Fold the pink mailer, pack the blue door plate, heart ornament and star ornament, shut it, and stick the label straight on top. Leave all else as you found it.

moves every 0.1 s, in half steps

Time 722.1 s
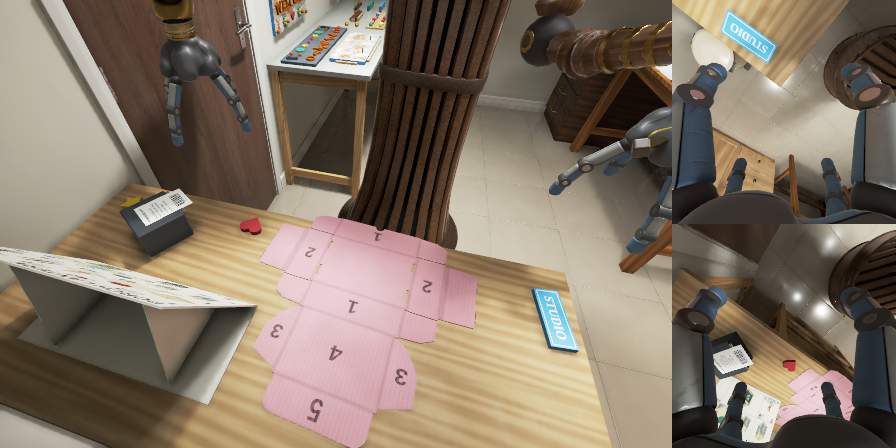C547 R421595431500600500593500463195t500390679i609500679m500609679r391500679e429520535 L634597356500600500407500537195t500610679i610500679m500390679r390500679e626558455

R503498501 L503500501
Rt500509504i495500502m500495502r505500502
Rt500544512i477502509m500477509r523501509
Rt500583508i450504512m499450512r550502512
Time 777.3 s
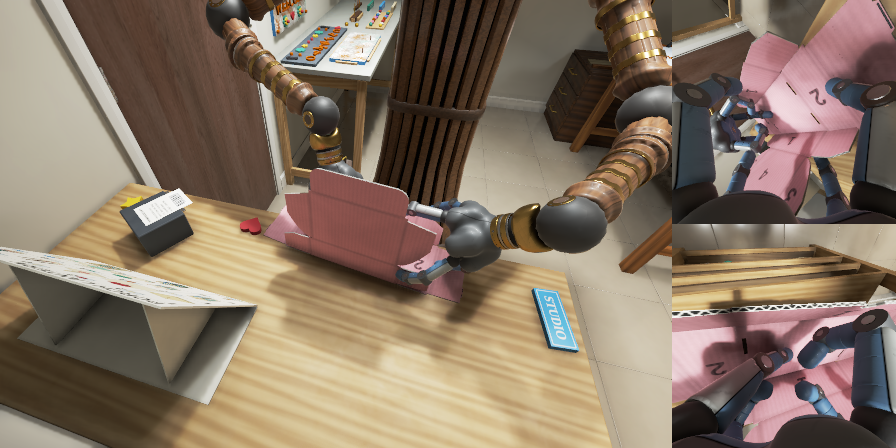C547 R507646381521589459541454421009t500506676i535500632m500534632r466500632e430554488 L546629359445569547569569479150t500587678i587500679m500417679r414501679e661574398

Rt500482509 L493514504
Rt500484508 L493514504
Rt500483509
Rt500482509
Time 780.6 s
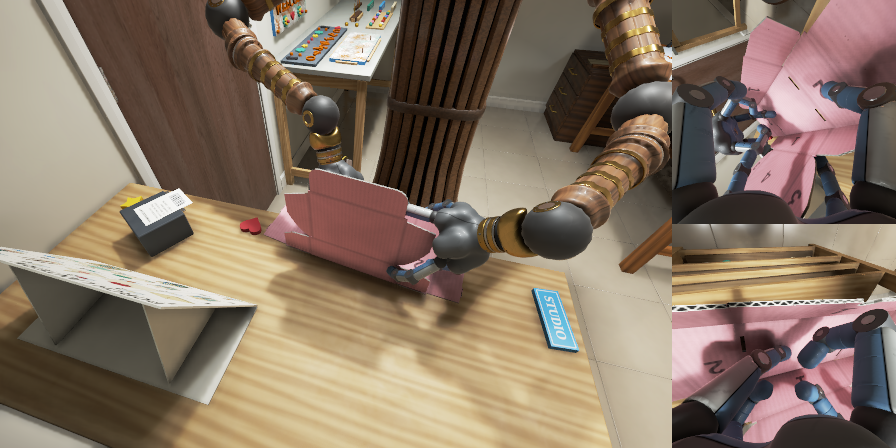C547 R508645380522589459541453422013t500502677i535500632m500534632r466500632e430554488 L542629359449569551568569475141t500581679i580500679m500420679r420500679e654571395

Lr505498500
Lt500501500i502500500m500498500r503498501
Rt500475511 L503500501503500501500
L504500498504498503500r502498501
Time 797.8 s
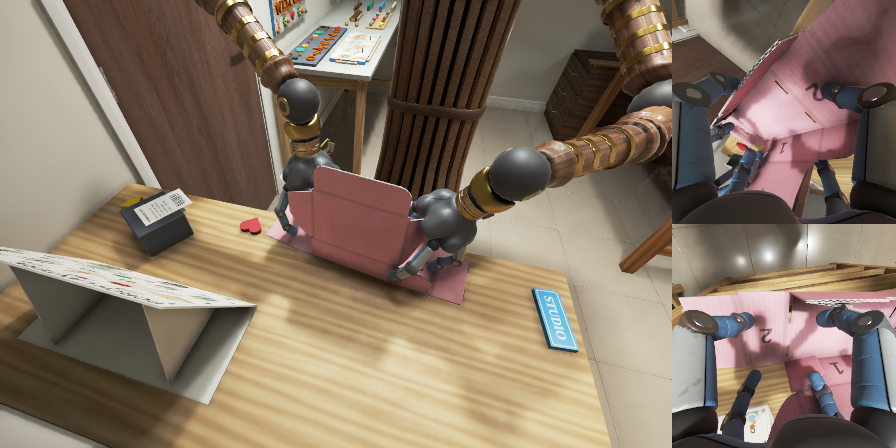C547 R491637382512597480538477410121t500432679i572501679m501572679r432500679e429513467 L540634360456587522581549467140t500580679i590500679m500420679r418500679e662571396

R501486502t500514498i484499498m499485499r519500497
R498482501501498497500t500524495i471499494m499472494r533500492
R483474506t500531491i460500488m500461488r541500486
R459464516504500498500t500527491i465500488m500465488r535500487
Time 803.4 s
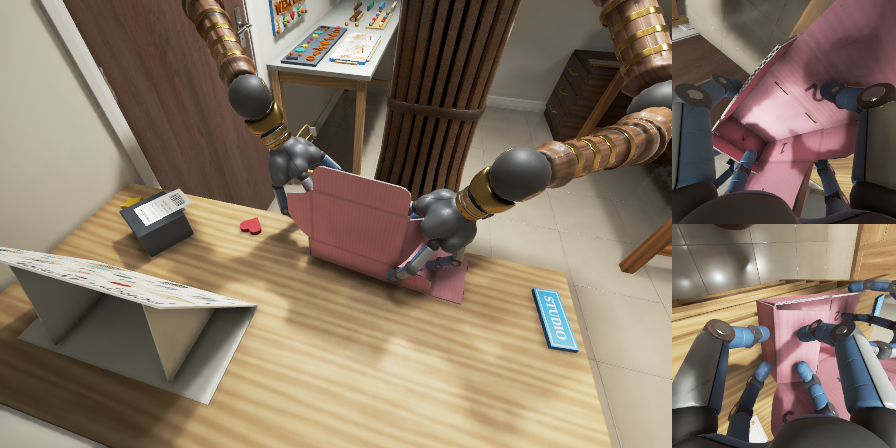C547 R494628382548585480527463411063t500458679i540499678m500541679r458500678e423527485 L540634360456587522581549467139t500579679i586499679m500420679r418500679e663571396

R518546495508500521500e523476430
R513544498510500524500e526474428
R509534500512500528500i500499500e534464417
R508524498514500531500i499499500
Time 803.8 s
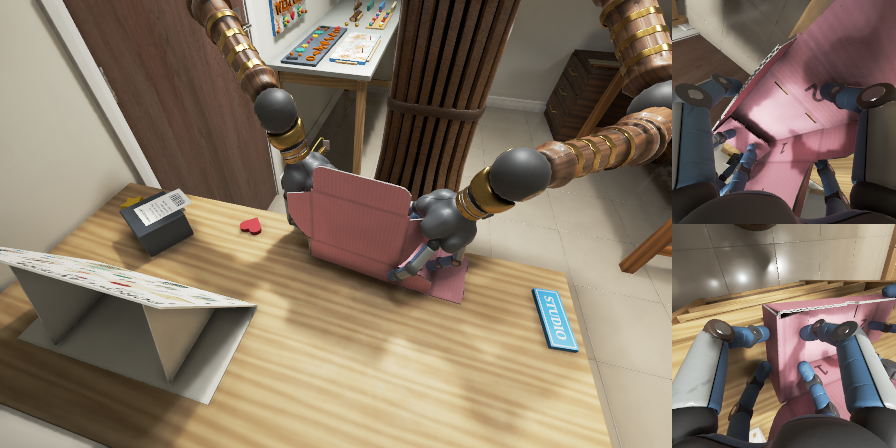C547 R497636381535592485532473409065t500458679i543501679m501543679r458500678e428520471 L540634360456587522581549467139t500579679i586499679m500420679r418500679e663571396

R508518498515500533500
R510516497514500531500m499499500
R505508497508500521500m498498500
Ri498499500
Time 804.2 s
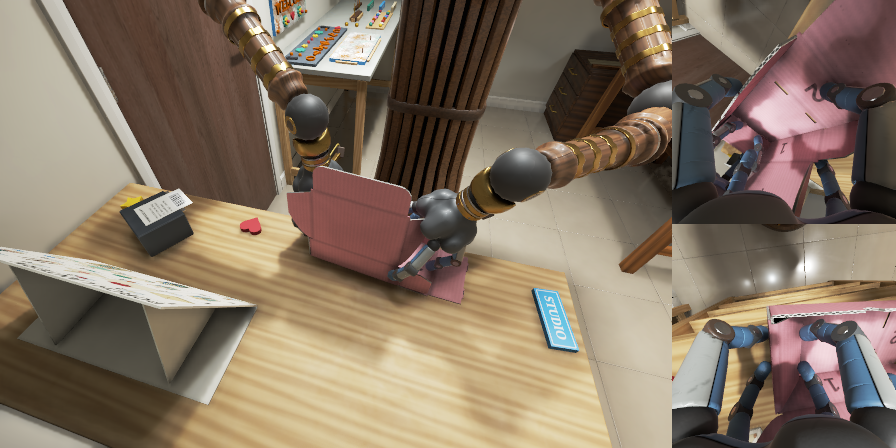C547 R498641381515599494536489407066t500458679i543501679m501543679r458500678e436514456 L540634360456587522580549467139t500578679i586499679m500420679r418500679e662571396

hold
hold
Ri498499499m498498499
Rt500503500r502500500
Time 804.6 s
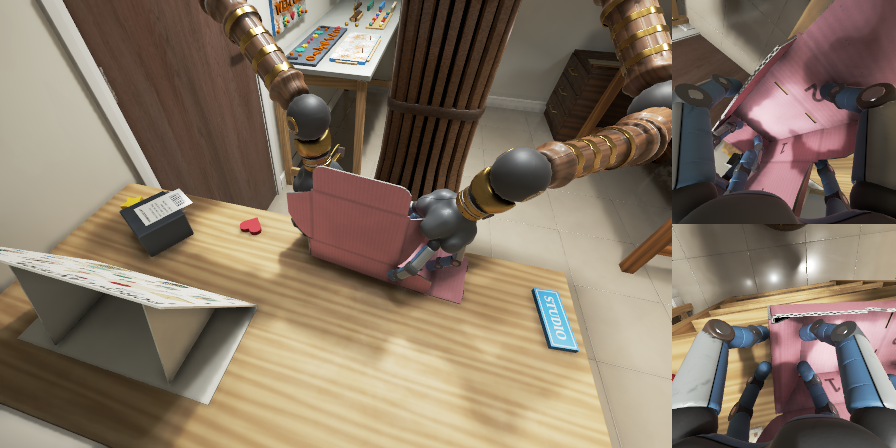C547 R497641381513599495536490407065t500458679i542500679m501543679r458500678e437513455 L540634360456587522580550467138t500578679i586499679m500420679r418500679e663571396

R498502501500500504500t500505500m499498499r504500500
R496504497503500510500t500499500i499500500
R495504496505500511500t500498500r504500501
R498506496505500511500r504500501e523496470
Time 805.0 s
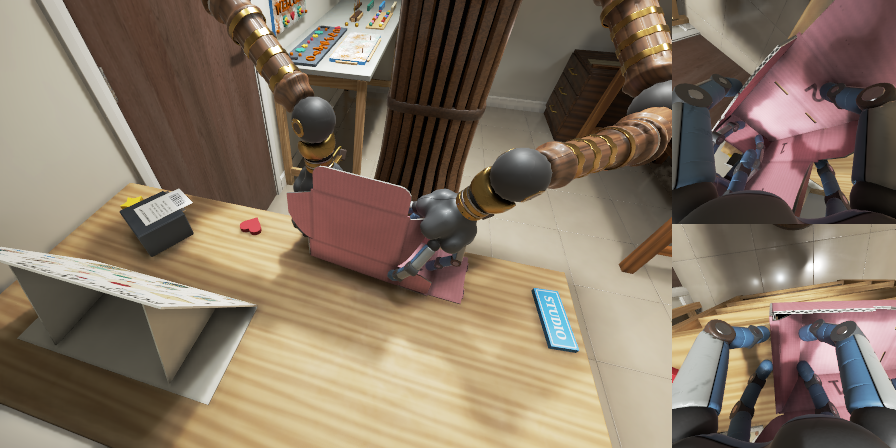C547 R496642380507600497537495407064t500458679i542500679m501542679r462500679e439513452 L540634360456587522580550467138t500578679i586499679m500420679r418500679e663571396

R496504502502500508500m499500500r504500500
R496504502501500506500r506500500
Rr506500500
R499500503502500504500i500499500r505500500
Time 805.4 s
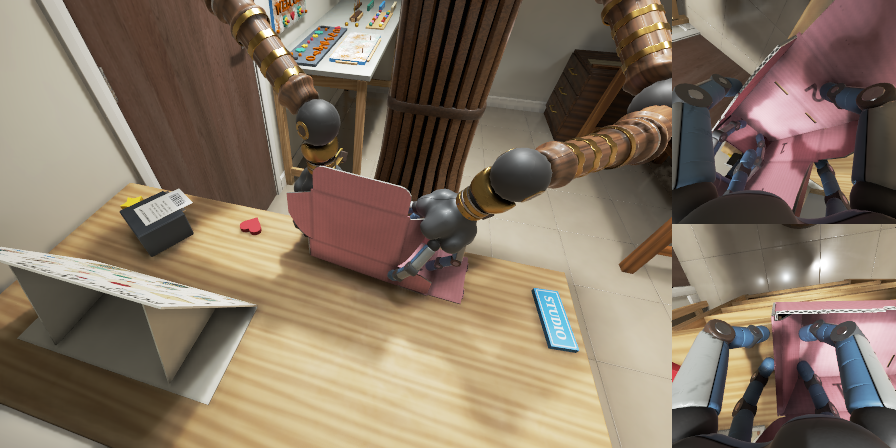C547 R495642380504600498537497407064t500458679i542501679m501542679r468500679e441512450 L540634360456587522580550467138t500578679i586499679m500420679r418500679e662570396

R497500504502500504500r506500500
R497502504502500504500r506500500
R497502504502500504500r506500500
R499500503502500504500r506500500
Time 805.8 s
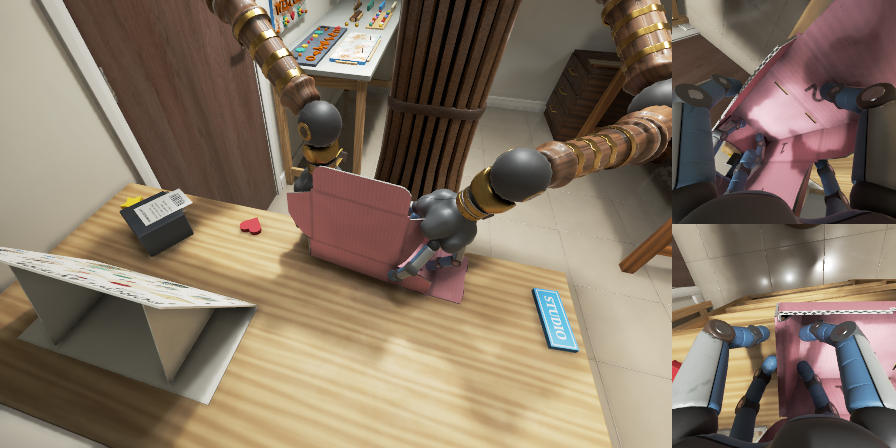C547 R494643381501600500537499407064t500458679i542501679m501542679r475500679e442511449 L540634360456587522580550467138t500578679i586499679m500420679r418500679e662570396

Rr506500500
Rr507500499
R501500502t500510497i485499495m499486495r514500492
Rt500520492i471499487m499472488r527500482
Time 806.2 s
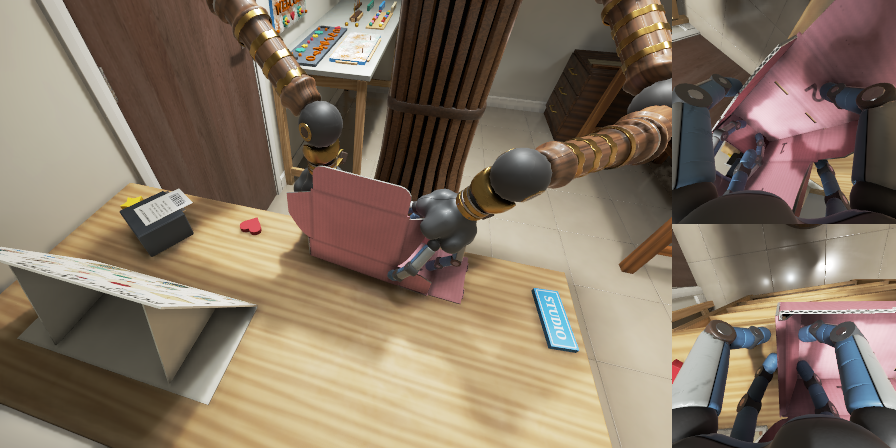C547 R494643381501600500537500407054t500464677i538501678m501538678r480498679e442511448 L540634360456587522580550467138t500578679i586499679m500420679r418500679e662570396

Rt500526487i461499479m499462480r536501473
R501498502t500517491i468498482m498469483r534504475
R501498502501500502500t500508495i477496487m496479488
Rt500502499i492496496m497493497r524507482
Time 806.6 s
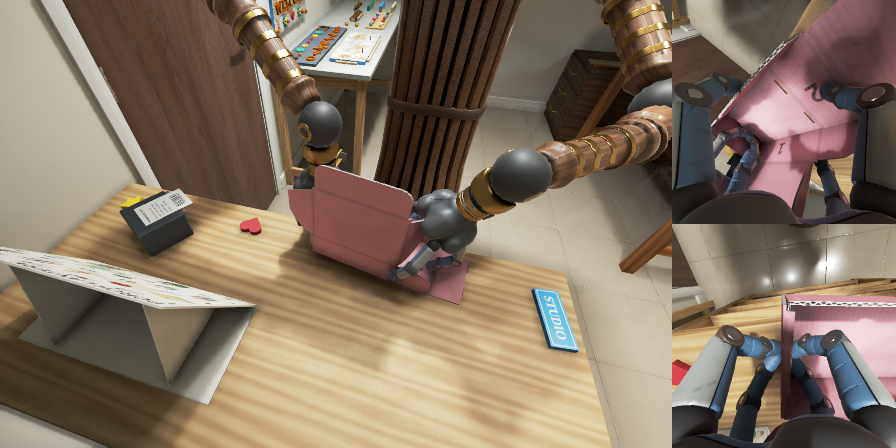C547 R494643381500600500536500407013t500482668i515503667m503515667r490494672e442511448 L540634360456587523580550467138t500578679i587501679m500420679r419500679e662570396

Rt500506499i487497494m497488495r527506482
hold
R505500502
R505502502i486498491m497488492r528506479
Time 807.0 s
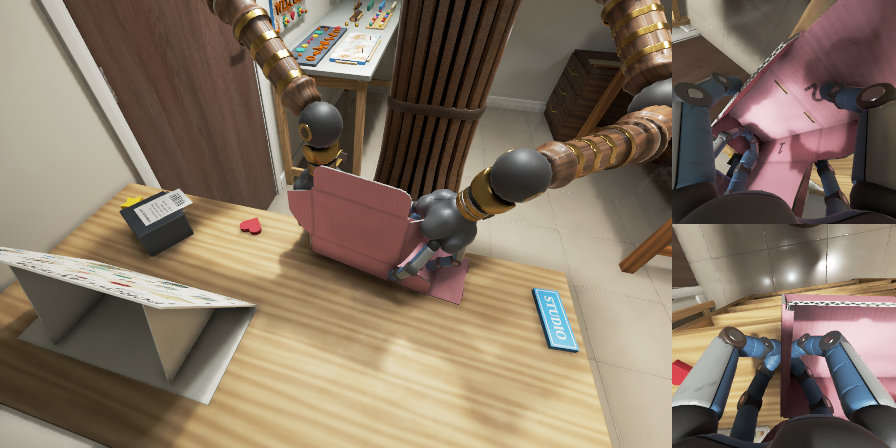C547 R494643381500600500536500407012t500483670i515503669m503514669r490494674e442511448 L540634360456587523580549467138t500578679i587501679m500420679r419500679e662570396

R504506500
R504510500t500506496
R505512502
R505514502
